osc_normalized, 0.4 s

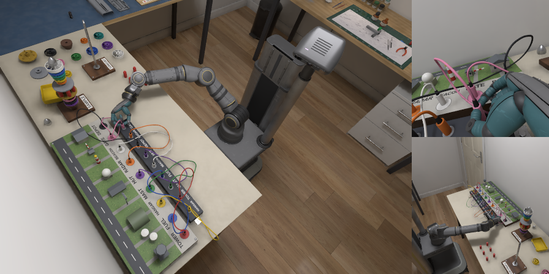R 576 -212 51, 32 81 -49, 92 -39 -5, 2, tips 15 29 90, 15 49 92, 6 38 53. Base. Camera 805 411 987, -43 -33 -84, -75 65 13

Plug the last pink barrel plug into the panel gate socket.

[-0.004, -0.005, -0.009, 0.000, 0.000, 0.000, 1.00, -0.001, 0.007, -0.002, 0.005, -0.007, -0.005, 0.000, 0.000, 0.000, 0.000, 0.000, 0.000]
